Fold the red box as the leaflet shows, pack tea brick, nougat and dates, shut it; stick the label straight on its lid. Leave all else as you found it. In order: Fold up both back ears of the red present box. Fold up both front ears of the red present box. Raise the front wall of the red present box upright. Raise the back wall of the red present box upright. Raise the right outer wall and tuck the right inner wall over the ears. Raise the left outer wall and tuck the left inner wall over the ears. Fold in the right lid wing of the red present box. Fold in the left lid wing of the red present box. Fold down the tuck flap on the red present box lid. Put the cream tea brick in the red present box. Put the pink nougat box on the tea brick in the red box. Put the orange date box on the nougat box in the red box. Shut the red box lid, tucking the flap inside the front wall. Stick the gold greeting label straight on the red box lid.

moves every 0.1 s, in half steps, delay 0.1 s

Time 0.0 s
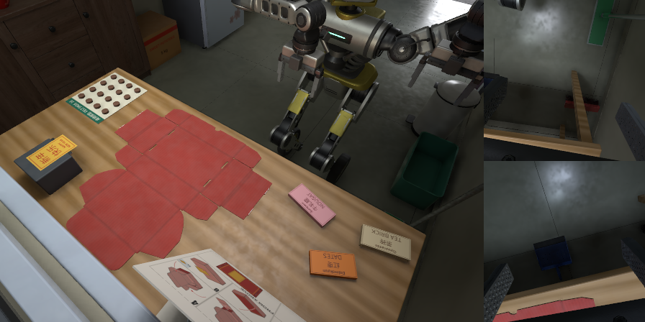C553 R545640428500600500577500437110e505596487 L632624401500600500577500436110e691580442

hold
R500496500 L500496500
R500488500e500488500 L500488500e500488500
R500474500e500474500 L500474500e500474500
R500462500e500462500 L500462500e500462500
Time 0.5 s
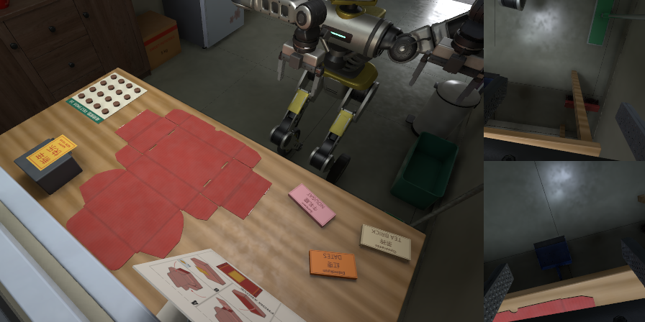C553 R545638428500600500577500437110e505595487 L632622401500600500577500436110e690580442

R500454500e502456501 L500454500e500458500
R500448500e502454501 L500448500e497456501
R500454500e502458501 L500454500e497458501
R500462500e500462500 L500462500e500462500
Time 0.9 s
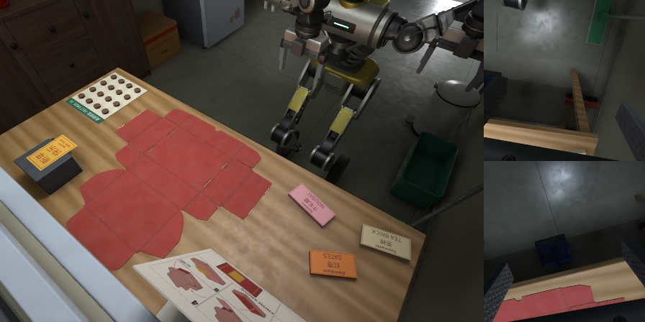C553 R545627428500600500577500437110e506586487 L632611401500600500577500436110e690571442

R500464500e500462500 L500464500e500462500
R500464500e498462499 L500464500e500462500
R500462500e498462499 L500462500e500460500
R500460500e500460500 L500460500e500460500
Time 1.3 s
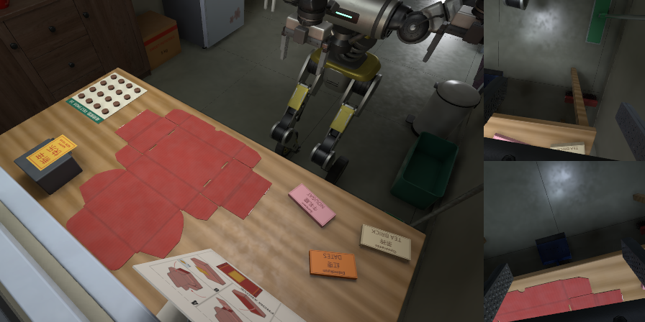C553 R545619428500600500577500437110e506577487 L632603401500600500577500436110e690562442

R500460500e500460500 L500460500e500460500
R500462500e500460500 L500462500e500460500
R500462500e500460500 L500462500e500460500
R500462500e500460500 L500462500e500460500
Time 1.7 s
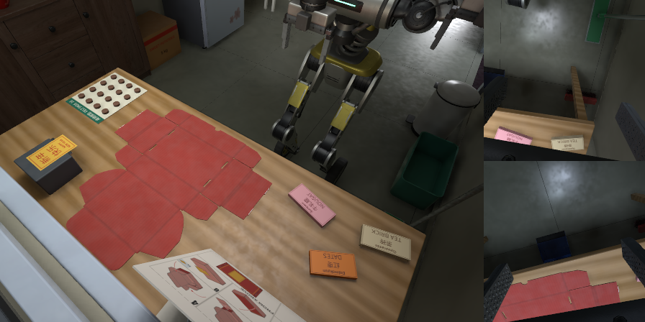C553 R545610428500600500577500437110e506568487 L632594401500600500577500436110e690553442

R500460500e500460500 L500460500e500460500
R500460500e500462500 L500460500e501460498
R500468500e498464499 L500468500e503462499
R500480500e496472499 L500480500e503472497
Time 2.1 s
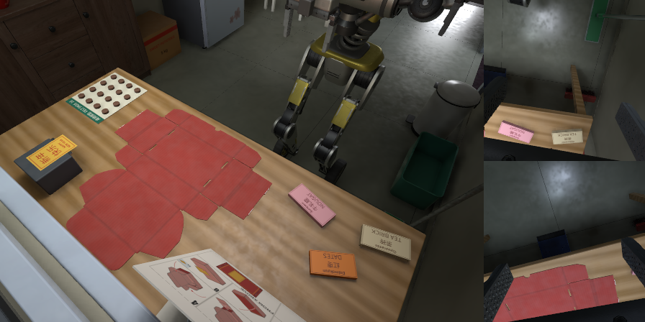C553 R545601428500600500577500437110e506560487 L632585401500600500577500436110e690544442

hold
hold
hold
hold
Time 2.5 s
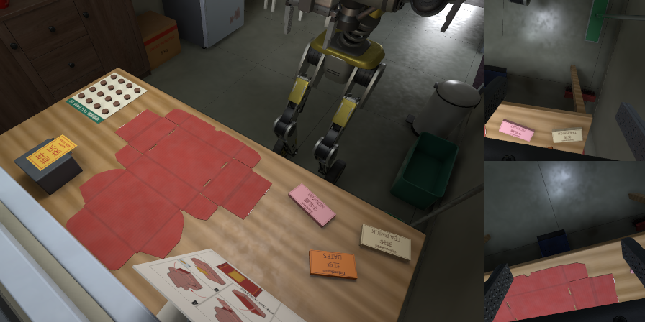C553 R545600428500600500577500437110e505556487 L632584401500600500577500436110e691541442

hold
R464526505497498501460 L500500500500500500460
R427552512497494503460 L500500500500500500460
R412564517497494501460 L497498501500500500460
R414564516497494501460 L500498500500500500460
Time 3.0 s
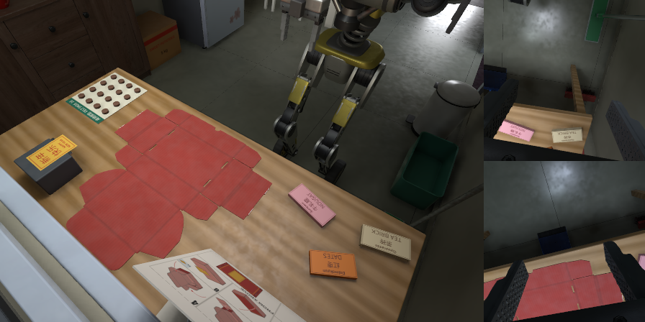C553 R537606429499600499579500438070e500560491 L632584401500600500577500436074e691541442

R417562515497494503460 L501500498500500500460
R415562514497494503470 L500500500500500500464
R413562514495494502500
R414562516495494502500e469528546
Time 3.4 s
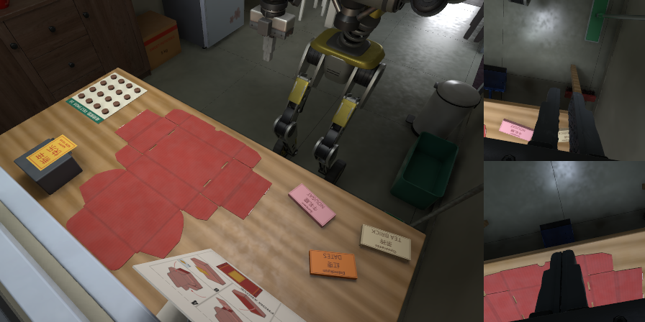C553 R518620433498600496581500442000e489568500 L632584401500600500577500436000e691541442

R414562516496494505500e475526544
R415560514496494505500
R415562514497494503500
R415562514497494503500
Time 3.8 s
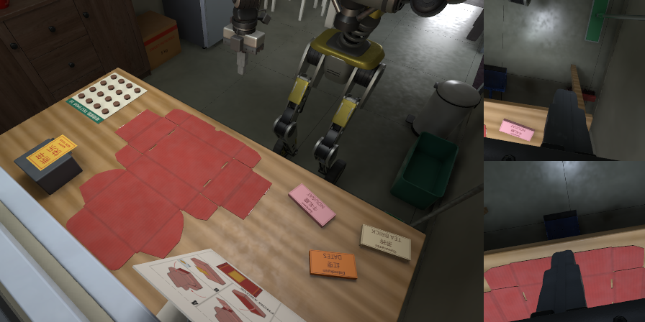C553 R499633436496600493584500446000e483575510 L632584401500600500577500436000e691541442

R417562515497494503500
R416562517497494503500
R414562516495494502500
R420558514495496502500
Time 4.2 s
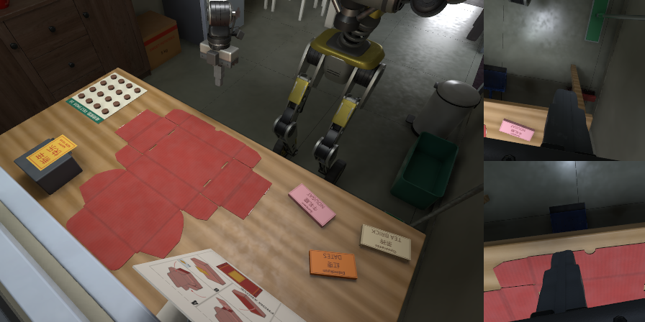C553 R481647440494599490587500450000e480583516 L632584401500600500577500436000e691541442

R451536509
R484510502
hold
hold
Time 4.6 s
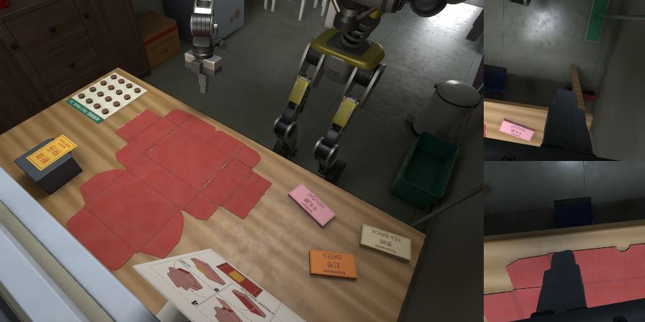C553 R469656442494599488588500452000e479588519 L632584401500600500577500436000e691541442

hold
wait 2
L501502496499498502500
L503506493500496504500
L505510487501496509500
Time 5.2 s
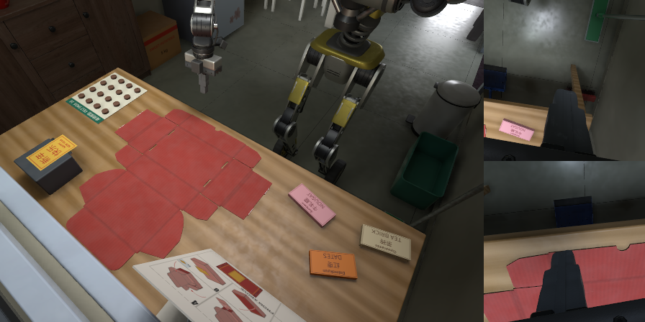C553 R470655442494599488587500451000e479588519 L632584401500600500578500437000e691541442

L507516481501494513500e522532487
L507522477502492516500e526542482
L506528474504490519500e525550480
L500534472504490519500e525558475
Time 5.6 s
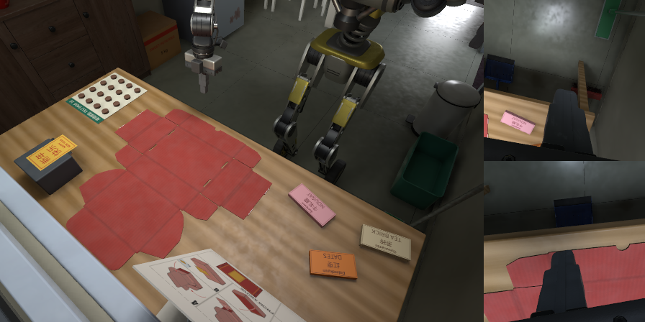C553 R470655442494599488587500451000e479587519 L634587397490600501580508441000e695548439

L494540470505490521500e522566470
L485546466507492522500e518572464
L474550467507494522500e508576456
L461554468507496522500e501580453
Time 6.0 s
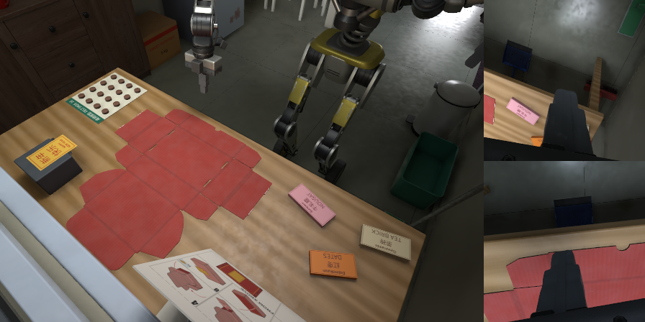C553 R470655442494599488587500451000e479587519 L632596390474597504581524447000e700562433

L445556470507498522500e490584447
L430556475508502518500e476580439
L415552480509504516500e462572436
L406556487508504512500e452568436
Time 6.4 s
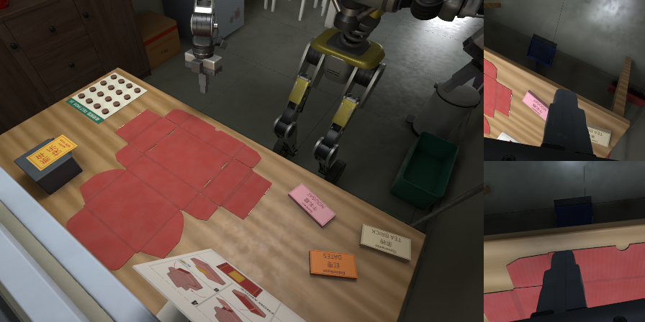C553 R470655442494599488587500451000e479587519 L621608384459591509577539450000e698580421

L404566493507500503500
L410578500510496491500e431556439
L414584507510494485500e434522449
R500500500 L418578513505494482500e430508454
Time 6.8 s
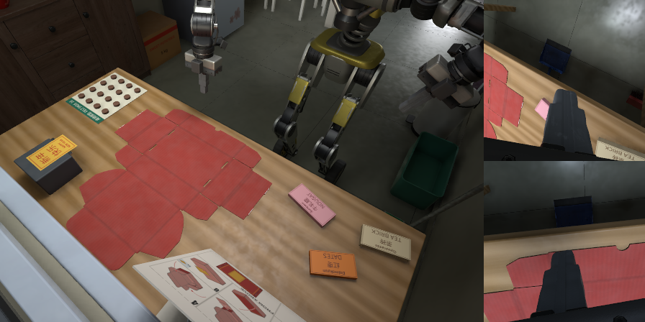C553 R470655442493599488587500451000e479587519 L601623382458589516576545453000e684595407

L423574517499494480500e427506457
L428570519495496479500e425504460
L435560518491498479500e425500467
L442552516486498480500e423496472
